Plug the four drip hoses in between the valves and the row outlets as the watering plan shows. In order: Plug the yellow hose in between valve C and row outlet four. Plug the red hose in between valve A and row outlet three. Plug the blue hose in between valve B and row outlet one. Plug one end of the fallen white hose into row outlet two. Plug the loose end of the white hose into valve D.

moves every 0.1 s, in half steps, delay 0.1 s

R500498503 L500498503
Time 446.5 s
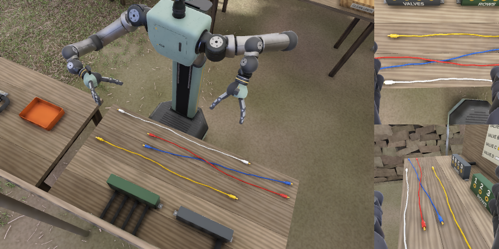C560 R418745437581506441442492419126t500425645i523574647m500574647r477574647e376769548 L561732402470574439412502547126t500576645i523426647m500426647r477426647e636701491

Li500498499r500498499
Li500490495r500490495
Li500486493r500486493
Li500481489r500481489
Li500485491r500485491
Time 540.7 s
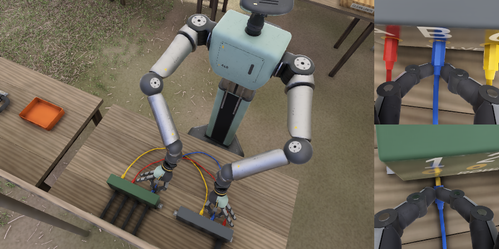C560 R478810336462582457413484547000t500490644i523595636m500505646r477596635e475702415 L553812304492585448409516539001t500511643i523406637m500492645r477404635e615700342

Li500503502
L483482465i500503502r500506504
L491486481i500505503
L498490493
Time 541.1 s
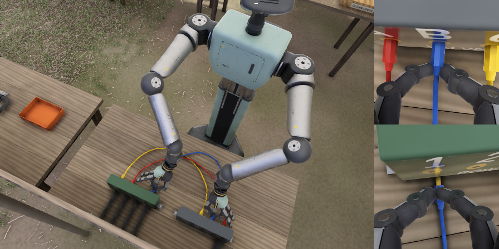C560 R478810335462582457413484547000t500490644i523595636m500505646r477596635e476702415 L553812304493585448409516539001t500511643i523410639m500492645r477411640e614700342

L503492503
L505494507i500503501
L503494508
Li500503502
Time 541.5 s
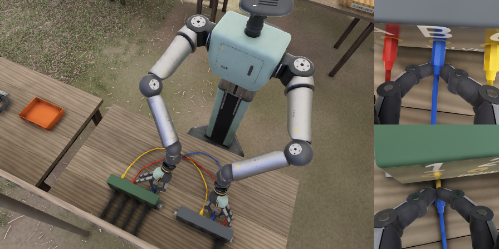C560 R478811334462582458413484547000t500490644i523595636m500505646r477596635e475702414 L553813304492584446409515538001t500511643i523416642m500492646r477414642e616700341

Li500505502
hold
Li500502501
L499480501t500466474i500501500m500545451
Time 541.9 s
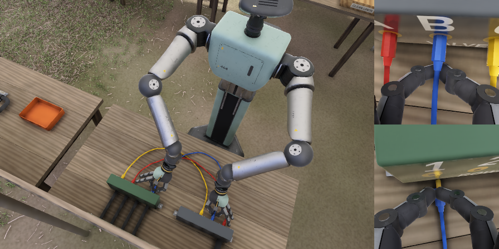C560 R478811335462582457413484547000t500490644i523595636m500505646r477596635e475702415 L554814305492584446409515538000t500507642i523421645m500499643r477414642e616701342

Lt500507503i500488493m500495503r500492494
Li500476484m500499503r500483487
Rt500501499 Lt500501501i500483489m500502500r500488491
R502490510499502499500t500499499i500502498m500500499r500501499 L499488504t500499500i500489492m500502498r500491492
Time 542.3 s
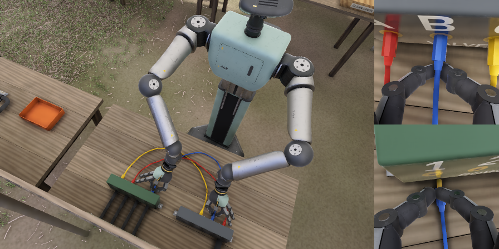C560 R478811335462582457413484547000t500490644i523595636m500505646r477596635e475702415 L554813305492584446409515538000t500511644i523410639m500496646r477407637e616700342

R503480517497504500500t500492500i500504497m500509501r500504496 L500494506t500503499i500495496m500494498
R500462530497508500500t500487500i500504496m500516501r500507494 Lt500507500i500496497m500487499r500497497
R499448545496510499500t500488501i500505496m500515501r500508493 Lt500508500m500486500r500498499
R488440563496512499500 Lt500507500i500499499
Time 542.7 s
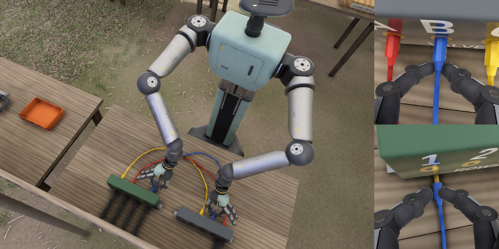C560 R478806338460581457415485550010t500485644i523596635m500512647r477597634e472699416 L554812305491583445409515538009t500516645i523399630m500489646r477399630e617700341

R476438573496512499500r500503497 Lt500504500m500495500
R465438579494512500500i500504496m500501500 Lm500499500
R457442582494512500500i500504496r500503497 L500498503
R449452581497510500500t500501500 L500488508499500501500
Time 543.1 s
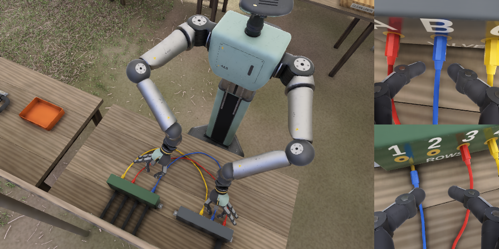C560 R474793353457580458420488558027t500477645i523599632m500521647r477600631e461690425 L554812306491583445409515538025t500522645i523398629m500479647r477397629e617700341

R445456583497510500500i500503498m500499500 L502476513
R444458581496512499500 L494462524497500503500
R441460584496512499500i500504496 L482450538496500504500
R441466584496512502500i500502498 L459448550497500506500
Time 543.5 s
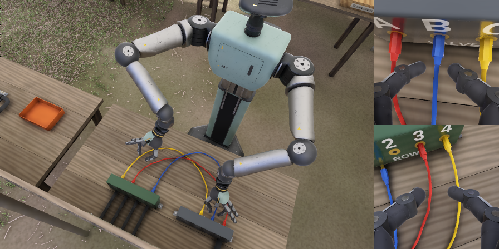C560 R462783371454579459424490565025t500478645i523600631m500521647r477601631e449683442 L554807308490583444408514538025t500523645i523398629m500480647r477397629e618698341

R442470586496512502500 L436452555497502506500
R445470586497512500500e467500606 L423464557496502504500
R444472587497512500500e472510619 L414474557496500504500
R444474587496512502500e481510621 L412482554496500504500
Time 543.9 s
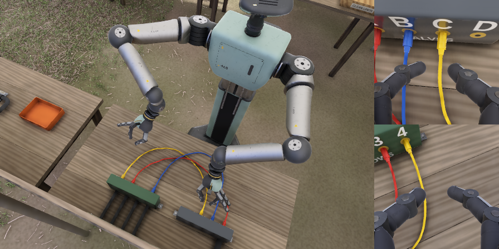C560 R449776390450577460431492571025t500478645i523602629m500521647r477601631e440681464 L541797319486581442408511538025t500523645i523398629m500480647r477397629e609695342

R445474588496512502500e494506628 L410488553495500506500
R448474588496512502500e501510632 L411492552495500506500
R450478587496512502500e515522637 L413496550496500504500
R448478588496512502500e528534643 L410498547497502506500
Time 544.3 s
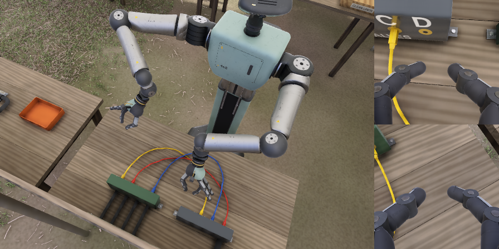C560 R436771409447576462437494578025t500478645i523602629m500521647r477601631e438683493 L521795331483578440408509538025t500523645i523398629m500480647r477397629e590699349

R448478588496512502500 L410504545496502507500
R450480590496512502500 L408510543495500506500
R450480590494512503500 L410518542495500506500
R450482590496512502500e574532615 L418530536496500507500
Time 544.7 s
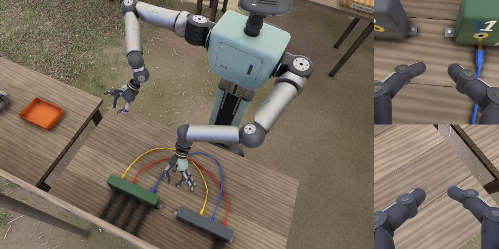C560 R424766428443574465444496583025t500478645i523602629m500521647r477601631e447690524 L500796340480575437408507538025t500523645i523398629m500480647r477397629e573704361

R451480588496512502500e577532599 L429538524496502507500e449538564
R458482578493510502500e569524575 L448544512496502507500e474550552
R464488568496510502500e557518556 L470548500496500507500e494562536
R472488548497510503500e540512534 L486538492496500504500e504546522
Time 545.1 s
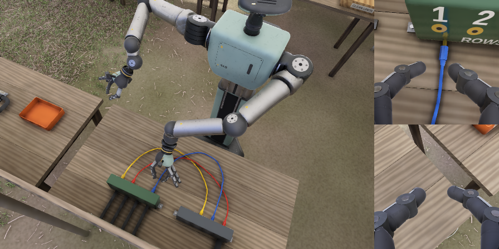C560 R413763448439572467452499588025t500478645i523602629m500521647r477601631e464696547 L483805346477573435408504538025t500523645i523398629m500480647r477397629e562712375

R483490533497508503500 L497528492497502503500e505530513
R491494519 L501512496
R499496507500502500500
R503498503 L504498501499500501500
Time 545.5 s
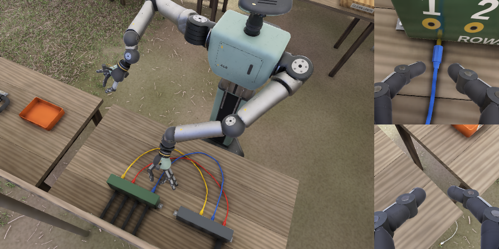C560 R408761456436571469456500590025t500478645i523602629m500521647r477601631e471698553 L480811345475571434408503538025t500523645i523398629m500480647r477397629e563719378

hold
hold
hold
hold
R507496498 L506500500
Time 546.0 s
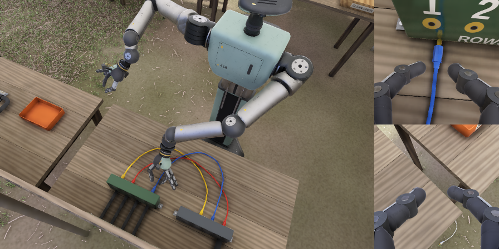C560 R408761456436571470457500590025t500478645i523602629m500521647r477601631e471698552 L481811345474570434408503538025t500523645i523398629m500480647r477397629e563719377

hold
hold
hold
L498514487e498514511
